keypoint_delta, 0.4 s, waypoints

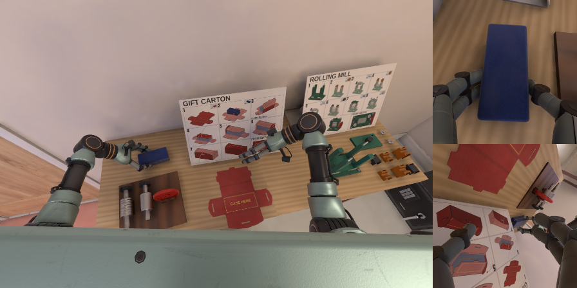R 122 614 322, -75 66 -8, -44 -59 -68, 79, tips 0 -49 145, 12 48 147, -12 48 147. L -307 736 361, 58 79 20, 33 0 -94, 52, tips 0 35 145, 12 -35 146, -12 -35 146. Base. Camera 1543, 0 86 51, 100 0 0

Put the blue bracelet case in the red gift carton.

R500500500502503503498497497t500500500i500500500m500500500 L511380501495499509508499482t500480495i500517497m500517497 B500500500
